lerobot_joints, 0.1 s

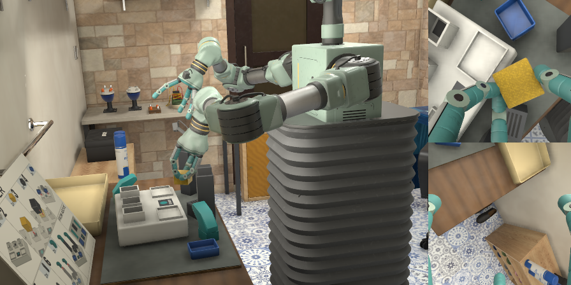R joints 60 64 -35 132 -152 118 -111, 479 -322 1049, 59 6 -81, 48 -82 29, 142, tips 0 -82 147, 71 41 147, -71 41 147. L joints 81 22 -90 114 -152 97 -51, 503 8 900, 39 -17 -91, -41 -91 -1, 28, tips 0 52 147, 6 -4 146, -6 -4 146. Torso joints 349. Base. Camera 616 1320 1334, -16 -96 -25, -98 18 -5
{"right_j1.pos": 59.6, "right_j2.pos": 64.5, "right_j3.pos": -35.2, "right_j4.pos": 132.1, "right_j5.pos": -151.6, "right_j6.pos": 118.3, "right_j7.pos": -111.0, "right_grip.pos": 100, "right_thumb_x.pos": 0.0, "right_thumb_y.pos": -81.8, "right_thumb_z.pos": 146.7, "right_index_x.pos": 70.7, "right_index_y.pos": 40.8, "right_index_z.pos": 146.7, "right_middle_x.pos": -70.8, "right_middle_y.pos": 40.8, "right_middle_z.pos": 146.7, "left_j1.pos": 81.3, "left_j2.pos": 22.4, "left_j3.pos": -89.9, "left_j4.pos": 113.8, "left_j5.pos": -151.7, "left_j6.pos": 97.2, "left_j7.pos": -50.9, "left_grip.pos": 20, "left_thumb_x.pos": 0.0, "left_thumb_y.pos": 52.4, "left_thumb_z.pos": 146.8, "left_index_x.pos": 5.8, "left_index_y.pos": -3.7, "left_index_z.pos": 145.9, "left_middle_x.pos": -5.8, "left_middle_y.pos": -4.0, "left_middle_z.pos": 146.1, "t1.pos": 348.5, "forward.pos": 0.0, "left.pos": 0.0, "turn_left.pos": 0.0}

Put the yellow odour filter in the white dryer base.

{"right_j1.pos": 59.6, "right_j2.pos": 64.5, "right_j3.pos": -35.2, "right_j4.pos": 132.1, "right_j5.pos": -151.6, "right_j6.pos": 118.3, "right_j7.pos": -111.1, "right_grip.pos": 100, "right_thumb_x.pos": 0.0, "right_thumb_y.pos": -81.8, "right_thumb_z.pos": 146.7, "right_index_x.pos": 70.7, "right_index_y.pos": 40.8, "right_index_z.pos": 146.8, "right_middle_x.pos": -70.7, "right_middle_y.pos": 40.8, "right_middle_z.pos": 146.8, "left_j1.pos": 83.8, "left_j2.pos": 24.2, "left_j3.pos": -88.2, "left_j4.pos": 106.3, "left_j5.pos": -149.3, "left_j6.pos": 98.5, "left_j7.pos": -50.8, "left_grip.pos": 9, "left_thumb_x.pos": 0.0, "left_thumb_y.pos": 39.7, "left_thumb_z.pos": 145.6, "left_index_x.pos": -6.2, "left_index_y.pos": 3.7, "left_index_z.pos": 137.7, "left_middle_x.pos": 7.2, "left_middle_y.pos": 4.0, "left_middle_z.pos": 138.0, "t1.pos": 348.5, "forward.pos": 0.0, "left.pos": 0.0, "turn_left.pos": 0.0}
